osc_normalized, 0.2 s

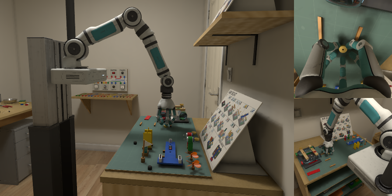R 563 112 902, -1 0 -100, 74 -67 0, 36, tips 0 -26 147, 24 -8 146, 16 21 146, -16 21 147, -25 -8 147. Base. Camera 600 -1149 1245, -12 98 -15, 99 12 1

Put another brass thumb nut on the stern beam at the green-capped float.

[0.000, -0.001, -0.082, 0.000, 0.000, 0.000, 0.54, 0.000, 0.000, 0.000, 0.000, 0.000, 0.000, 0.000, 0.000, 0.000, 0.000, 0.000, 0.000, 0.000, 0.000, 0.000, 0.000, 0.000, 0.000]
